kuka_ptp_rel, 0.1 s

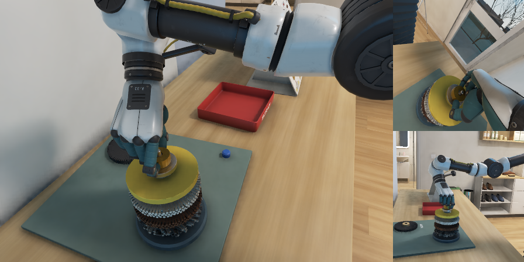R joints 65 22 35 47 -107 -95, 574 -354 950, 0 0 -100, 7 100 0, 20, tips 18 23 107, 17 70 108, 6 45 63, -10 42 56, -22 42 51. Torso joints 379. Base. Camera 484 -57 1250, 6 -78 -62, -100 -2 -6

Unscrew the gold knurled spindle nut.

PTP_REL {A1 -0.70, A2 0.18, A3 1.29, A4 0.57, A5 0.01, A6 1.19}
GRIP(24.3)
SET_thumb({thumb_x 0.0, thumb_y -2.0, thumb_z 0.1})
SET_index({index_x -0.1, index_y 3.2, index_z 0.0})
